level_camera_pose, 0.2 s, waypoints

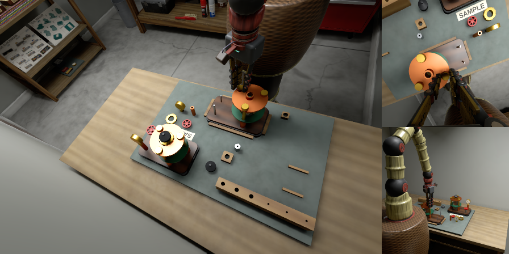R 79 485 428, 0 100 0, -69 0 72, 23. Base. Camera 668, -16 85 50, 98 19 0
R520621357500600500431500572023 B500500500

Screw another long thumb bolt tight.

R520621357500600500467500594014
